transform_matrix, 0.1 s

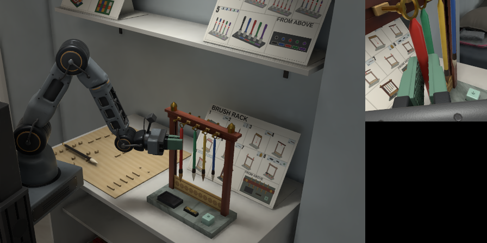R 283 -449 272, 32 -95 0, -95 -32 0, 10. Base. Camera -915 -1003 986, 82 37 -43, 42 -91 2
matrix: -0.004 -0.946 0.324 0.283 0.000 -0.324 -0.946 -0.449 1.000 -0.004 0.001 0.272; gripper: 0.010
base: 0.000 0.000 0.000

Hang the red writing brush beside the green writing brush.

matrix: -0.004 -0.950 0.314 0.289 -0.001 -0.314 -0.950 -0.450 1.000 -0.004 0.001 0.271; gripper: 0.000
